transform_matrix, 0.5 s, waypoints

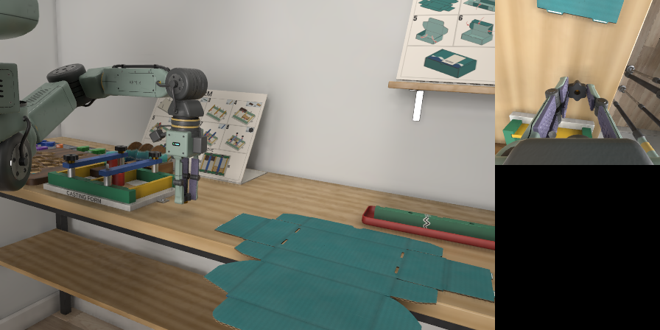R 529 -215 900, 0 0 -100, -99 -15 0, 31. Base. Camera -207 -740 1173, 87 44 -22, 46 -89 6
matrix: 0.150 -0.989 0.001 0.529 -0.989 -0.150 0.003 -0.215 -0.003 -0.001 -1.000 0.900; gripper: 0.031
base: 0.000 0.000 0.000

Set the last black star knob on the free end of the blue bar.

matrix: 0.897 -0.443 -0.001 0.518 -0.443 -0.897 -0.003 -0.163 0.000 0.003 -1.000 0.946; gripper: 0.001
